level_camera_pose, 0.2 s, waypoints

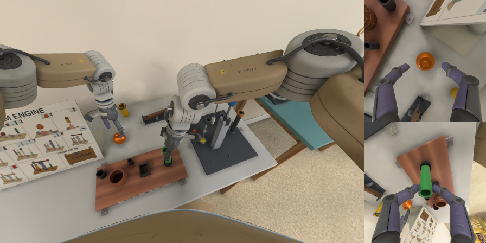R -59 467 228, -28 96 1, -8 -1 -100, 23, tips 0 -20 145, 0 20 146. L -315 518 353, -12 98 -17, -82 0 57, 70, tips 0 44 146, 0 -43 147. Base. Head 0 52. Camera 1386, 0 79 62, 100 0 0
R485617307472596501492499400023t500500500i500500500 L421630338488598483418500557070t500500500i500500500 B500500500 E500500

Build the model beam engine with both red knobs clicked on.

R485620307473596502491500400008t500510497i500484494 L421629338488598483418500557072 E499500
